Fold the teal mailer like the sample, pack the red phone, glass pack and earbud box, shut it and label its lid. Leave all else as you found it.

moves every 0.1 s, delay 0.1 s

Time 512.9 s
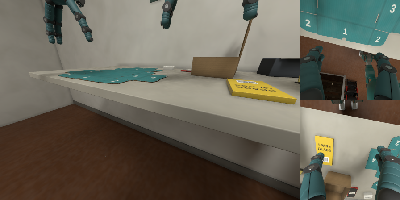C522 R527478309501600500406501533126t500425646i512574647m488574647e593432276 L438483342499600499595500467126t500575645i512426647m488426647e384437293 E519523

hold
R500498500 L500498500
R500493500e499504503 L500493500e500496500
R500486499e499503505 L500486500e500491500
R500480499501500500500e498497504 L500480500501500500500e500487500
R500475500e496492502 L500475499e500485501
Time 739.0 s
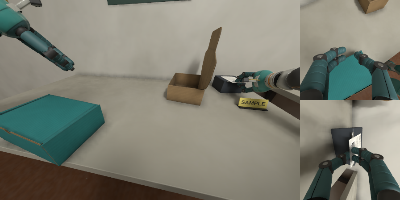C530 R619544372507541591503409540000t500495644i512511646m488511646e623496249 L443512323542582539568500427020t500519645i512482647m488482647e369464245 E500530

hold
R500500501
R500497501
R500494501m500494498
R500490501m500493498
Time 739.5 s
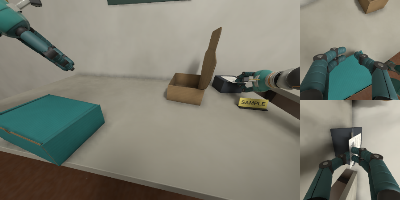C530 R619544372507541591503409541000t500495644i512510646m488510646e623495249 L443512323542582539568500427020t500519645i512482647m488482647e369464245 E500530

R500485501
R500480499
R500477499
R500473500t500506497i500493497
R500471500
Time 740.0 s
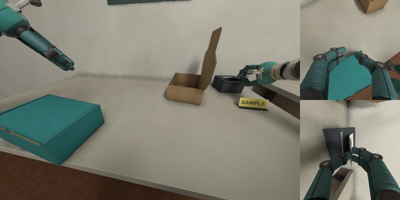C530 R619535372507541591503409541000t500496643i512510646m488509646e626488248 L443512323542582539568500427020t500519645i512482647m488482647e369464244 E500530

R500469500
R499470500
R500477500
R500486500
R500493500
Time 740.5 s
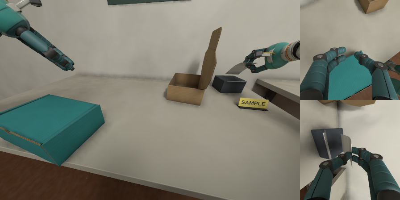C530 R619520372507541591503409541000t500496643i512509646m488509646e629477248 L443512323542582539568500427020t500519645i512482647m488482647e369464244 E500530

hold
hold
hold
R498500491501498500500 L499500500
R497499478501496500500 L498500500
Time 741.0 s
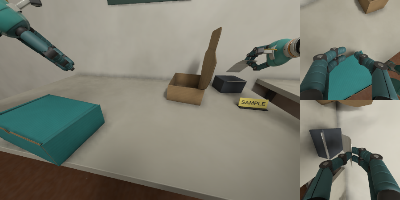C530 R619518372507541591503409541000t500496643i512509646m488509646e629476248 L443512323542582539568500427020t500519645i512482647m488482647e369464244 E500530

R496498462501493500500m500493497e519487467 L497500499499501501500
R494496450501491500500 L496500499499501502500
R493497443501489500500 L495500499499501502500
R492496444501489500500 L494500499499501502500
R493498453501491500500 L495501500498501502500
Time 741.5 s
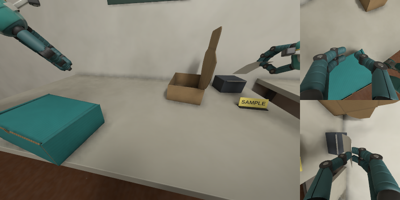C530 R616516351494539592498408539000t500496643i512509646m488509646e638469228 L441511323541583538567501426020t500519645i512482647m488482647e368463244 E500530

R494499465500493500500 L495501500498501502500
R495499470500494500500 L496501500499501502500
R494498471501494500500 L495500500499501502500
R491499469501491500500 L494500499498501502500
R486500469500489500500 L493501499498501502500
